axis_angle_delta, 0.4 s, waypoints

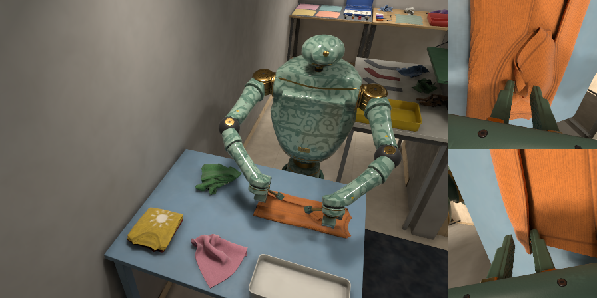R 421 -115 32, -64 0 -77, 77 0 -64, 24. L 486 166 37, -51 0 -86, -86 -1 51, 24. Base. Camera 1478 109 1072, -74 -30 -60, -36 93 -2

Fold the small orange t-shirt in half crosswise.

right position: 4.2 0.0 -0.1; rotation: -0.01 -1.00 0.00 27.0
left position: 4.5 0.0 -0.1; rotation: 0.00 -1.00 0.00 24.8
base: 0.0 0.0 0.0
